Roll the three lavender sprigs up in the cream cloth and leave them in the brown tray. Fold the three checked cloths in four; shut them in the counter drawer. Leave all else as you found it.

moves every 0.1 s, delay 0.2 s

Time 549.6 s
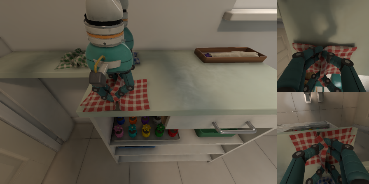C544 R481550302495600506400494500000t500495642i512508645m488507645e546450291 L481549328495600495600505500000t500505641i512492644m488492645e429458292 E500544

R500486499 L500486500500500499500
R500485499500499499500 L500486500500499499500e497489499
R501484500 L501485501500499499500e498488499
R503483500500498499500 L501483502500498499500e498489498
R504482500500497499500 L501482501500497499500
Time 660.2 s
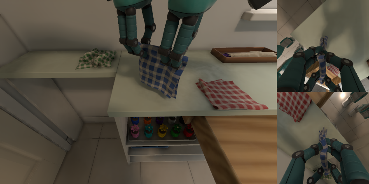C544 R521526303504598519439517422000t500494642i512508645m488509646e593474283 L504525318517598508560483578000t500504642i512493645m488492645e434433285 E500544

R502501503504487498500 L498500494503487499500
R502500502504488499500 L498500494503487499500
R503500503504488499500 L498501493504487499500
R502500503503488499500 L498500494504488499500
R502500503503488498500 L499500494504488499500
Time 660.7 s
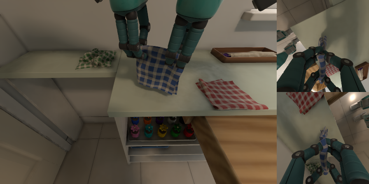C544 R522526304502597526460524411000t500494642i512508645m488509646e596473281 L503525315517597518540477589000t500504642i512493645m488492645e436426283 E500544

R502500503504489498500 L498500495504488499500
R502500503504489499500t500518490 L498500495503489499500e513488494
R502500502503490499500 L499500495503490499500e513490495
R502500502503491499500 L499500495503490500500e510493496
R501500502503491499500 L499500495503491500500
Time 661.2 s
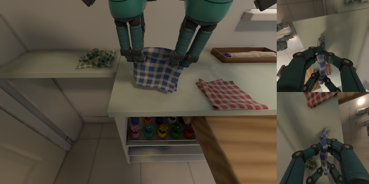C544 R523526306498595532482531407000t500494642i512508645m488509646e600471280 L502525312514595528519469593000t500504642i512493645m488492645e441419280 E500544

R501500502503492500500 L499499496503492500500
R502501502502494500500 L499501496503493500500
R501500502502495499500 L499501498502495500500
R501500502501496499500m500482491 L499500498502496500500
R500500501501498500500
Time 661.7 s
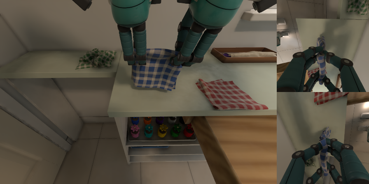C544 R524526307493593536496536407000t500494642i512508645m488509646e603471278 L502525310509593536504464593000t500504642i512493645m488492645e446417278 E500544

hold
R501500500500500500500
hold
hold
hold
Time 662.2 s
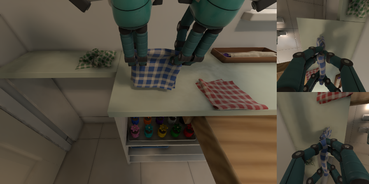C544 R524526308492592538500538407000t500494642i512508645m488509646e603470278 L502525309508592538500462593000t500504642i512493645m488492645e447416278 E500544

hold
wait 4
B492498500
B477495500
B463491500
B456489500
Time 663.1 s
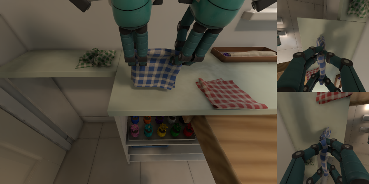C544 R522528306492593537501537407000t500494642i512508645m488509646e601471276 L500527307508593537500463593000t500504642i512493645m488492645e446417275 E500544

B457489500
B467492500
B483496500
B497498500
B502496500
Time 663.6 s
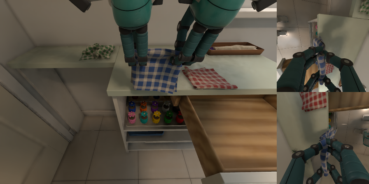C544 R521526305492592538500538408000t500494642i512508645m488509646e600471277 L499525306508592538500462592000t500504642i512493645m488492645e444416277 E500544

B502492500
B500487500
B499483500
B499479500
L500501501 B499476500
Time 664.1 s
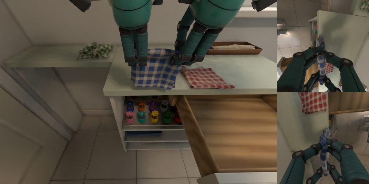C544 R524525308492592538500538407000t500494642i512508645m488509646e602469277 L502524309508592538501462593000t500504642i512493645m488492645e446415278 E500544

B499473500
B499470500
B499468500
B498466500
B498464500
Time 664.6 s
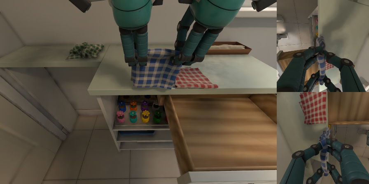C544 R521527306492592538501538407000t500494642i512508645m488509646e598472277 L499526308508592538500462593000t500504642i512493645m488492645e443418276 E500544

B499463500
B499463500
B499462500
B499462500
B499463500
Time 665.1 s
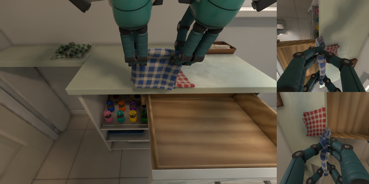C544 R527526309492592537500538407000t500494642i512508645m488509646e604470279 L505525310508592538500462593000t500504642i512493645m488492645e448416279 E500544

B499464500
B499466500
B499468500
B499471500
B499473500
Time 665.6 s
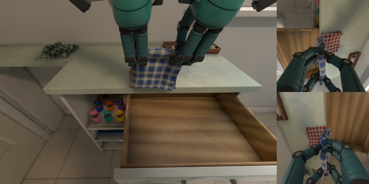C544 R524528307492592538500538407000t500494642i512508645m488509646e602472277 L502527309508592537500462593000t500504642i512493645m488492645e446418278 E500544

B499476500
B499480500
B499483500
B499487500
B500491500
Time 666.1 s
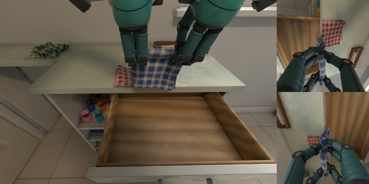C543 R522526309492592537501538407000t500494642i512508645m488509646e601470279 L500525310507592538499462593000t500504642i512493645m488492645e445416278 E500544

B500495500
hold
hold
hold
hold
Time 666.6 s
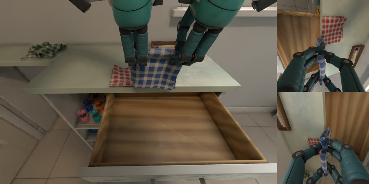C544 R524526305492592537501538407000t500494642i512508645m488509646e603470275 L501525306508592538500462593000t500504642i512493645m488492645e447416275 E500544

hold
R500500500 L500500500
R501502499501500500500 L501502500
R503506498502500500500 L502506499502500500500
R505511498502500500500 L504510498503500500500
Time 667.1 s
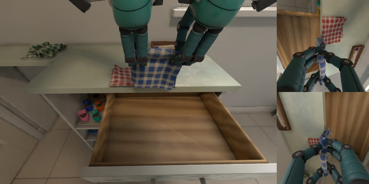C544 R524526305492592538501538407000t500494642i512508645m488509646e603470275 L502525306508592538500462593000t500504642i512493645m488492645e447416275 E500544

R507515497503500500500 L506515497504500500500
R509518497505501500500 L507518496505500500500
R509520497506501500500 L508520496505500500500e516517506
R509520497506500500500 L508521497505500500500e516518506
R509521498505500500500 L507521498505500500500e514520507
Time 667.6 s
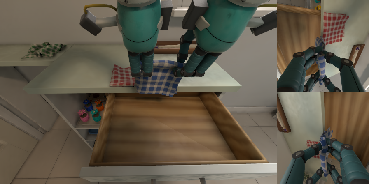C544 R527533304492590544500544410000t500494642i512508645m488509646e606474273 L505532305508590544500456590000t500504642i512493645m488492645e452421277 E500544

R508522499505500500500 L506522499505500500500e512523508
R507521501505500500500 L506521501506500500500e511523506
R507521502506500500500 L505520502506500500500m500516492e511523505
R507522504506500500500 L505522503506501500500e509526506
R507524504506500500500 L505524504506501500500e503533509
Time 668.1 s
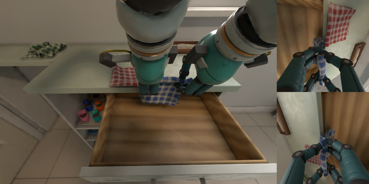C544 R531544304492585552500553415000t500494642i512508645m488509646e609482269 L509543305507585553500447585000t500504642i512493645m488492645e460432281 E500544

R506522506506500500500 L504522505506500500500e500534507
R505522505505500500500 L503522505505500499500e502529504
R504520504 L502520504503500499500
R503518502502501500500 L501518501502500500500
R501515501 L500515500
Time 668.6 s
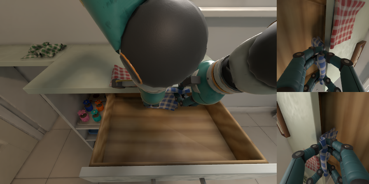C544 R533557306491579560500561420000t500494642i512508645m488509646e611490264 L512555307508579560500439579000t500504642i512493645m488492645e463448284 E500544

R501514499500500500500 L499514498
R501512497 L499512497499500500500
R501511496499500500500 L499511496e495514502
R500511496 L499511495499500500500e492516503
R500512495498500499500 L499512494498500500500e494516502
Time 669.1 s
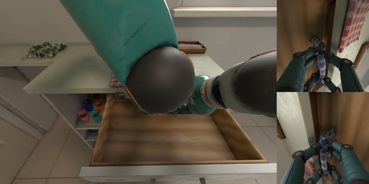C544 R534564305491579561500561421000t500494642i512508645m488509646e610495262 L512563307508579561500439579000t500504642i512493645m488492645e465456284 E500544

R501513494 L499513494497500500500
R501513493497500500500 L499513493497500500500
R501514491496501500500 L499514490496500501500
R500513490496501500500 L499513490496500501500
R500513490495500500500 L499513489496500500500
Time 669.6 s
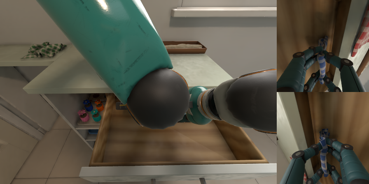C544 R534571302492581558500558418000t500494642i512508645m488509646e609498261 L512570303508581558500442582000t500504642i512493645m488492645e462464285 E500544

R501512490495500500500 L499512489495500500500
R501511490495500500500 L499511490495500500500
R501510490495500500500 L499510490495500500500e501504500
R501510490496500500500 L499509489495500500500e501504499
R501509491496500500500 L499508491496500500500e500504499
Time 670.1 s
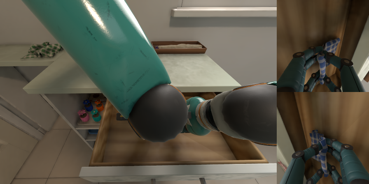C544 R534577296492586551500551414000t500494642i512508645m488509646e609501260 L512576297508586551500449586000t500504642i512493645m488492645e462469285 E500544

R500506493496500500500 L499507493497500500500
R500505495 L498506494497500500500
hold
hold
R501500500
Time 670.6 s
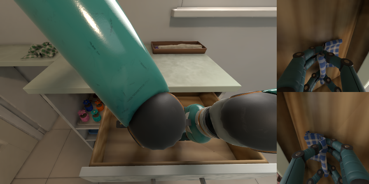C544 R534581292492589546501546411000t500494642i512508645m488509646e609502259 L512580293508589545500455589000t500504642i512493645m488492645e463471284 E500544

hold
R501501500499500500500 L499500500
R500502499 L499502499499500500500
R500503497498501500500 L499504497498500500500
R501505496497501500500 L499505496497500500500
R501505496497500500500 L499505495497500500500
R501505496497500500500 L499505496
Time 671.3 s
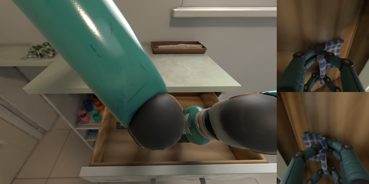C544 R534582291492590543500544410000t500494642i512508645m488509646e608502259 L512581292508590543500456590000t500504642i512493645m488492645e462471284 E500544

R500504497 L499503497498500501500
hold
L499500500
R501500501
hold
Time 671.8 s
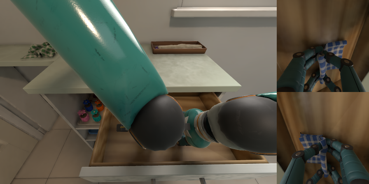C544 R534584289492591541500541409000t500494642i512508645m488509646e608503259 L512583291508591540500459591000t500504642i512493645m488492645e462473284 E500544

R501500501499500500500t500517491i500485493m500483492 L499501500499500500500t500485491i500515493m500515493
R501500500497500500500t500508497i500492497m500490496 L499501500497500500500t500493497i500508497m500508497
R501500500494500500500t500496502i500502501m500501500 L499500499494499500500t500506502i500498500m500498500
R501500500492500500500t500491503i500506501m500505500 L499500499492499500500t500511504i500494502m500494502
R500500499491500500500t500488503i500508501m500507501 L499501499491500500500t500514504i500491502m500492501e498493502
R499500498491500500500t500490502 L500500498491500500500m500493501
R499500498492500500500t500492501i500508501m500507501 L500500497492500500500t500508500i500492500m500492500
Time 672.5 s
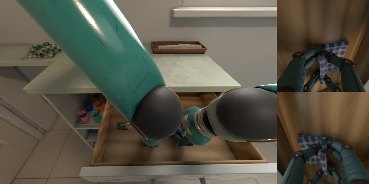C544 R534584289492594533500534406002t500491644i512509646m488510646e608501261 L511583290507594533500467594000t500508643i512491645m488490646e461472285 E500544

R499500497492500500500i500505500m500505500 L501500497492500499500m500495500
R499501496492500500500t500494500i500507500m500507500 L501500496492500499500t500505500i500494500m500494500
R500500496492500501500t500495500i500506500m500506500 L500500496492500500500t500505500i500494500m500494500
R500500496493500501500t500494500i500506500m500506500 L500500496493500500500t500507500i500493500m500493500e501496500
R500500496495500500500t500494500i500506500m500506500 L500500496495500500500t500507500i500493500m500493500e501497500
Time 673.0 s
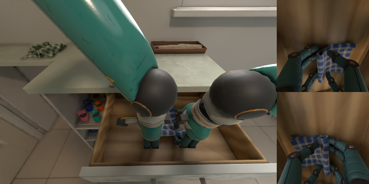C544 R534584287493598518500519402023t500479646i512519647m488520647e607498264 L512583288508598518500482598023t500521645i512481646m488481647e459469285 E500544

R499499496497500500500i500505500 L500498496
R500495497 L500495498
R500489498 L500489498
R500483498501500500500 L500483498
R500479498502500500500 L500480498501500500500
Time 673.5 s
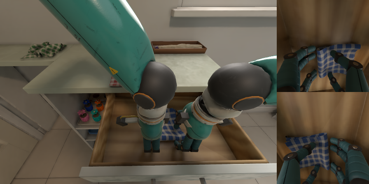C544 R534584284492599510500510401039t500471646i512527647m488527647e607496264 L512582286508599511500489599039t500529645i512473647m488472647e459467286 E500544

R500478499 L500478498502500500500
R500479499501500500500 L500479498e500481500
R500481499502500500500 L500482499501500500500
R500487499 L499487500
hold
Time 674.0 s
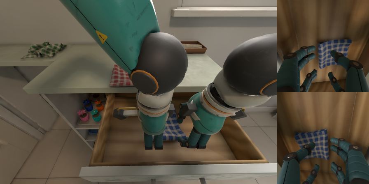C544 R534573284492599513500513401039t500471646i512528647m488528647e609491265 L512572285508599513500487599040t500529645i512472647m488472647e458458286 E500544

hold
R500500500
L501500500
R499497502i500499500 L499497501501500500500t500499500m500501500
R497491505502500500500 L497491504502500501500
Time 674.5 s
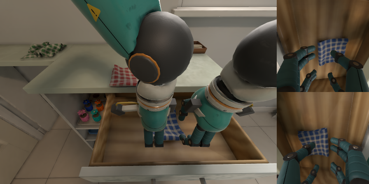C544 R534569283492599514500514401039t500471646i512528647m488528647e610489265 L511568285508599513500487599040t500529645i512472647m488472647e457455286 E500544

R494485508504500500500t500501500m500499500 L494485508504500501500t500498500i500502500m500502500
R491481510505500501500i500499500 L491481511505500501500t500495499i500505499m500504499
R488479513506500501500t500503499i500498499m500498499 L489479514506500501500t500499500i500501500m500501500
R487477515506500501500t500501500i500499500m500499500 L488478515506500501500i500501500m500501500e492477498
R487479516506500501500t500502500i500499500m500498500 L487479516507500501500t500500501e492478497
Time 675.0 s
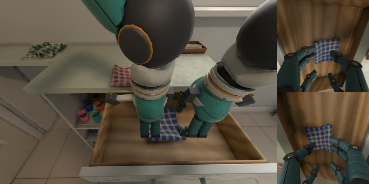C544 R531562287491598520500520402038t500472646i512527647m488527647e609487267 L508561289507598520500480598035t500526645i512475646m488474646e455450286 E500544

R486482517507500501500t500505499i500497500m500496500 L486482517507500501500e490482497
R486485517507500500500t500502500i500499500m500499500 L485486517507500501500t500498500i500501500m500501500
R485489518507500500500t500507498i500495499m500495499 L484490518507499500500t500494498i500505499m500505499
R483492519508500500500t500499500i500499500m500499500 L484492519507500500500t500498499i500501500m500501500
R482493521508500500500 L483493521507500500500t500495499i500503500m500503500
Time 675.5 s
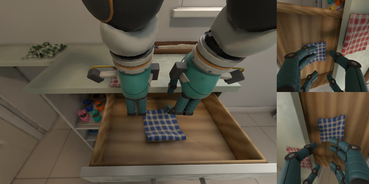C544 R523553297490594532500532405031t500476645i512525646m488524647e604484272 L501552298505594533500467595034t500525646i512475646m488475646e450440285 E500544

R482493521508500500500t500498501i500500501 L481493522508500500500t500501500i500499500m500500501e486495499
R482494521508500500500 L481495521508500500500t500497500i500503500m500503500e487496499
R483496519507500500500i500499500m500499500 L484496519507500500500t500501501i500501500m500501500
R486498517506500500500t500505499i500495499m500495499 L486497517506500500500t500497500i500503500m500503499
R489499515505500500500t500502500i500498500m500498500 L489499514505500500500t500502501i500500501m500499500
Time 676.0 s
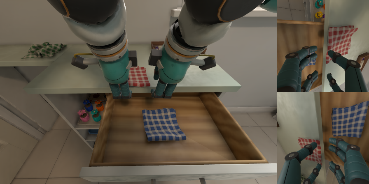C544 R513549308490589545500545411030t500476645i512523647m488523647e594484277 L491548310505589545500455589026t500521645i512478646m488478647e442438284 E500544

R491501512504500500500t500501500i500499500m500500501 L491502512504500500500m500499500
R492504510504499500500i500501500m500502500 L492505510503500500500i500499500
R494507508503499500500t500499500 L493507508503500500500
R495508507502500500500 L495508507503500500500
R496508505502500500500 L497508505e501507502
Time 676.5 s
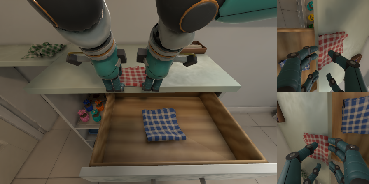C544 R508550316490585552501553415026t500478645i512521646m488521647e588486279 L485549317505585552500448585027t500523646i512478647m488478646e436440285 E500544

R498506504 L498506504501500500500
hold
hold
hold
hold
hold
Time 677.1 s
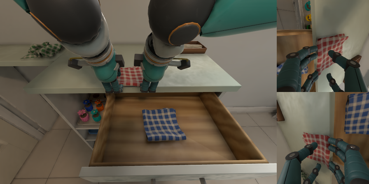C544 R506552318490583554501554416027t500477645i512522646m488522646e586488279 L484551319505584554500446584028t500523646i512478646m488478646e436443285 E500544

R500504499 L500504499
R500508498 L500508498
R500511498 L501511498
R500511499 L501510498e497513502
R500510499 L500510499e494515502
R500508500 L500508500e494513501
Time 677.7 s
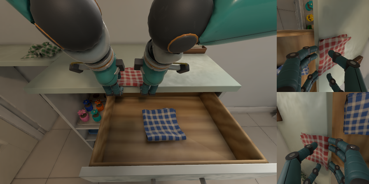C544 R506555317490583554501554416027t500477645i512522646m488522646e586490279 L484554318505584554500446584028t500523646i512478646m488478646e436446286 E500544

R501506500 L500506500e496509501
R501504500 L500504500
R500503498 L500503498
R499501497 L500500497
R500500494 L500500495
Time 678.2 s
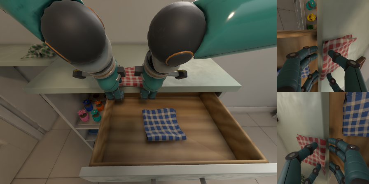C544 R501557317490584554500554416027t500477645i512522646m488522646e580489278 L479556318505584554500446584028t500523646i512478646m488478646e428449287 E500544

R500500493 L500500493
R500500494 L500500493
R500500495 L500500494
R500500497
hold
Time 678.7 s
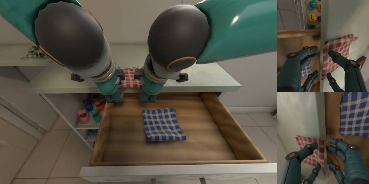C544 R501557314490584554500554416027t500477645i512522646m488522646e580490278 L479556315505584554500446584028t500523646i512478646m488478646e428450287 E500544

hold
R500499500501500500500t500502500i500498500m500498500 L500500501501500500500t500498500i500502500m500502500
R500499501t500504499i500497499m500497499 Lt500495498i500503499m500503499
R500500502501500500500t500502500i500497500m500498500 L500500501501500500500t500496500i500503500m500503500
R500499503502500500500t500503500m500498500 L500499502502500500500t500495498i500503499m500503499
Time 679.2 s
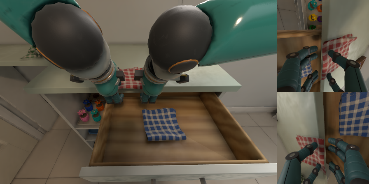C544 R501557313490583555500555417026t500478645i512521646m488521646e580490277 L479556315505583555500445583027t500522646i512479646m488478646e428450287 E500544

R500499502t500510497i500492498m500492498 L500499503502500500500t500489496i500508498m500508498
R500499502501500500500t500504501i500496501m500497501 L500499502t500497501i500504501m500504501
R500499502m500497501 L500499502
R500498501t500500502i500499501m500498501 L500498501t500501503i500502502m500502502
R500498501t500506498i500495498m500496499 L500498501t500494498i500505498m500505498
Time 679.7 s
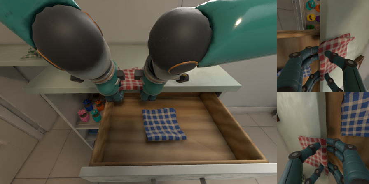C544 R501556315490582557500557418013t500486644i512515646m488516646e580490277 L479555316505582557500443582012t500514644i512485646m488485646e428451287 E500544

R500498501t500512495i500490496m500491497 Lt500483493i500513495m500513495
R500498501t500516493i500487496m500488496 L500498501t500480490i500516493m500516493
R500498501t500514493i500488495m500488495 L500498501t500484492i500513495
R500497501t500513493i500488495m500488495 L499499501500500500500t500486493m500510496e502496500
R500497501t500513494m500488495 L499498501t500483491i500512495m500511495
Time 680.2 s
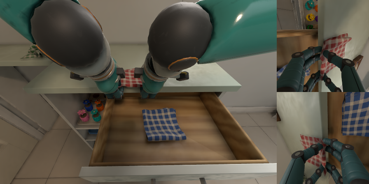C544 R501555315490582557500557418000t500495641i512508644m488509645e580490278 L479554317505582557500443582000t500509643i512492644m488492644e427450287 E500544

R501496501t500513494i500488495 L499497501t500481490i500514494m500513495
R501496501t500515492i500487494m500487494 L499497501t500481489m500514494
R501497501t500516491i500485493m500485493 L500497501t500480489
R501498501m500484493 L500498501i500515493m500515493
Ri500485493
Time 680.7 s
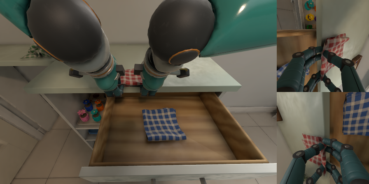C544 R501553316490582557500557418000t500496641i512507644m488509645e580488278 L479552317506582557500443582000t500508643i512492644m488492644e428448287 E500544

Rt500516491
R500500500 L499500500
Ri500485493m500484492
Rt500517490i500484493
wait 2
R500494500500500501500 L499494500
R500487500 L499488501499500501500
R501481501499500501500 L500481501498499501500
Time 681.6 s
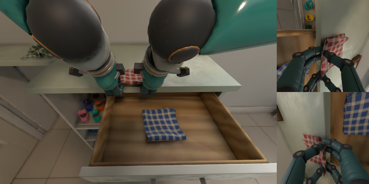C544 R501553316490582557500557418000t500496642i512506645m488508645e580488278 L479552317505582557500443582000t500508643i512492644m488492644e428447287 E500544

R501477501497499501500 L500478501497499501500e501476495
R500475501497499501500 L499476501497499501500e500473494
R500475501497500501500 L499475501497500500500e498474493
R500475499496500500500 L499475500496500500500
R500472499495500500500 L499473499495500500500
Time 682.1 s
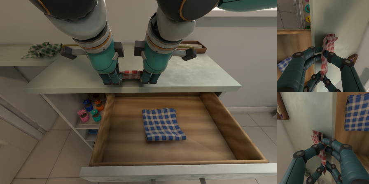C544 R506544316488583554500554416000t500496642i512506645m488508645e588484280 L484543317504584554500446584000t500508643i512492644m488492644e433439284 E500544

R500472497494500500500 L499472497495499500500
R500473495494500500500 L499473496494499500500e497473488
R500478494495500500500 L499479494495500501500
R500485493497500500500 L499485493497500500500
R500493490498500500500 L499493490498500500500
